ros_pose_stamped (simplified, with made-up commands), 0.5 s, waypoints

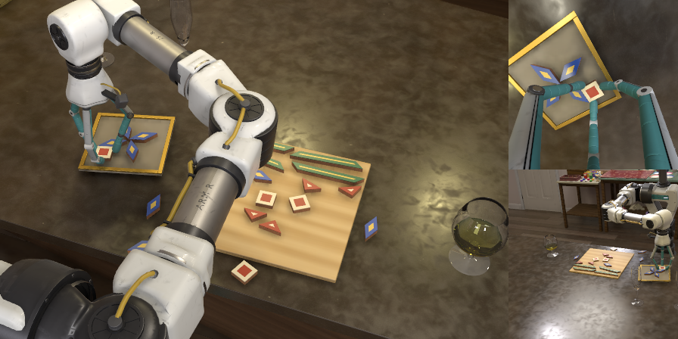R 553 165 849, 0 0 -100, -74 67 0, 32, tips 0 -23 200, 17 10 199, -20 12 200. Base. Camera -238 -502 1820, 64 28 -72, 40 -92 0
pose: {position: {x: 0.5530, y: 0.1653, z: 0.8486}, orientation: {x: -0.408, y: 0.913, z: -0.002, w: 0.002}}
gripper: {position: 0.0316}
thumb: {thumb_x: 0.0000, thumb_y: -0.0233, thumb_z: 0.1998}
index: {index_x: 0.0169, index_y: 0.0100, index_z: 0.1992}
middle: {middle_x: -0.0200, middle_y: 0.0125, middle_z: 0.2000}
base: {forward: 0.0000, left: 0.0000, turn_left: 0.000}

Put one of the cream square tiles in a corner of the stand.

pose: {position: {x: 0.5530, y: 0.1655, z: 0.8488}, orientation: {x: -0.408, y: 0.913, z: -0.002, w: 0.001}}
gripper: {position: 0.0387}
thumb: {thumb_x: 0.0000, thumb_y: -0.0276, thumb_z: 0.1997}
index: {index_x: 0.0201, index_y: 0.0119, index_z: 0.1992}
middle: {middle_x: -0.0224, middle_y: 0.0143, middle_z: 0.2001}
base: {forward: -0.0001, left: 0.0000, turn_left: 0.000}
